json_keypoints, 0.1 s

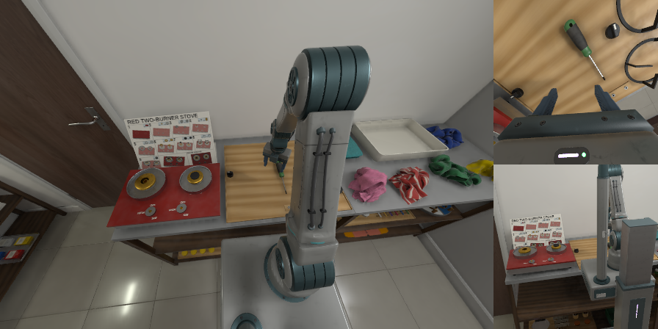R 471 -27 148, 0 0 -100, -53 -85 0, 73. Base. Camera 0 143 759, 63 -6 -78, -9 -100 0
{"arm": {"points": [471.4, -27.7, 267.5, 495.7, 12.0, 147.6, 446.8, -66.6, 147.4]}, "base": [0.0, 0.0, 0.000]}

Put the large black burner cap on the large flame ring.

{"arm": {"points": [462.2, -98.1, 265.4, 492.9, -63.2, 145.5, 431.2, -132.2, 145.3]}}
